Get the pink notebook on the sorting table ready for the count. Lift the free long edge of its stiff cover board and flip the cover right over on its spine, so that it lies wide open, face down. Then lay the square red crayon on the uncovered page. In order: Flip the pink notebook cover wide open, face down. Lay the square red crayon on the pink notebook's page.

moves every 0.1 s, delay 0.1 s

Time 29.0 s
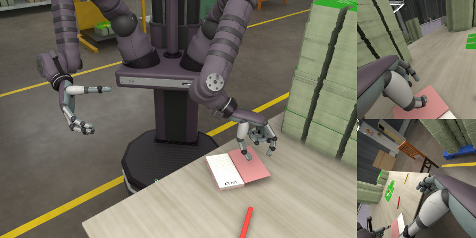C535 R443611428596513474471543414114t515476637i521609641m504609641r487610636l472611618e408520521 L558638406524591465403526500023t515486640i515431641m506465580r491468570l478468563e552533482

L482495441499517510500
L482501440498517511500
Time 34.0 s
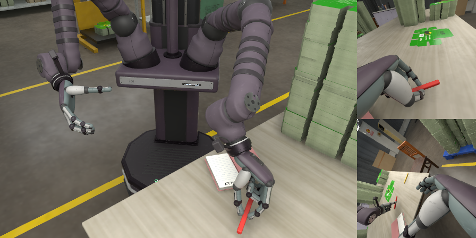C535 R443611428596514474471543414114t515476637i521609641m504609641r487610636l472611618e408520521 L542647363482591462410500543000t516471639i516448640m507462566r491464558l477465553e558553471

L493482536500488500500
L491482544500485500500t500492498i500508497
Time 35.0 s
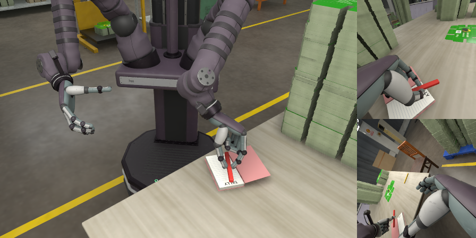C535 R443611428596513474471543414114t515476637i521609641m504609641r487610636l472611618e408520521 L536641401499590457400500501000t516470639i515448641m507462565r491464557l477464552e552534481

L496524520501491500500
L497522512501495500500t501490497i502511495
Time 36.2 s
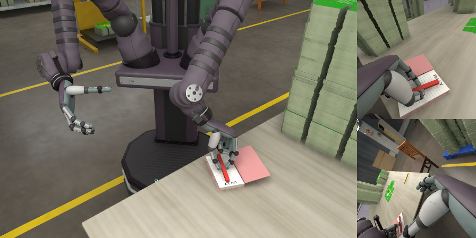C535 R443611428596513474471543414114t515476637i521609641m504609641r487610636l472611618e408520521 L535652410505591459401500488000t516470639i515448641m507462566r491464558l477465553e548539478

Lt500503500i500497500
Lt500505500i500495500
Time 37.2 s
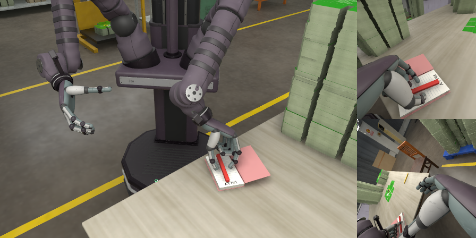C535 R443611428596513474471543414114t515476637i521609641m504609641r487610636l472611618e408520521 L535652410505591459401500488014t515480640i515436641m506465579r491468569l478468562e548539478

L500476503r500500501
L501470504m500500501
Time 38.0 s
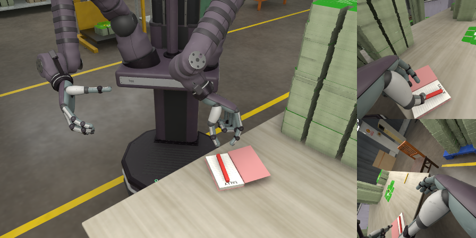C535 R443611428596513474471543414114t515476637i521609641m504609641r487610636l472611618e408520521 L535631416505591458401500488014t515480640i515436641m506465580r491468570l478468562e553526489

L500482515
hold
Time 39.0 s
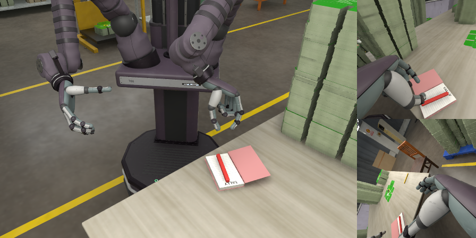C535 R443611428596513474471543414114t515476637i521609641m504609641r487610636l472611618e408520521 L535623422505591459401500488014t515480640i515436641m506465580r491468570l478468562e555521496

hold
hold
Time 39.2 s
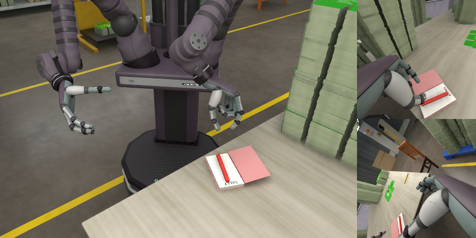C535 R443611428596513474471543414114t515476637i521609641m504609641r487610636l472611618e408520521 L535623422505591459401500488014t515480640i515436641m506465580r491468570l478468562e555521496

done
